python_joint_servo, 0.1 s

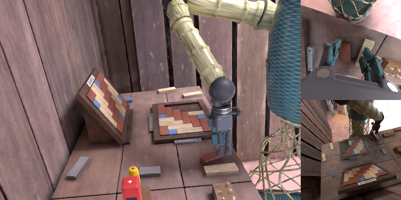R joints 108 -4 59 125 -93 -53 111, 373 183 75, -1 1 -100, -25 97 1, 64. Torso joints 661. Base. Camera 408 970 642, 25 -87 -42, -97 -23 -10
arm.servo_j([1.887, -0.066, 1.031, 2.190, -1.620, -0.921, 1.931])
arm.gripper.move(0.064)
torso.move(0.661)
base.move(0.000, 0.000, 0.000)

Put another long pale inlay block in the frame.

arm.servo_j([1.871, -0.146, 1.063, 2.130, -1.588, -0.945, 1.944])
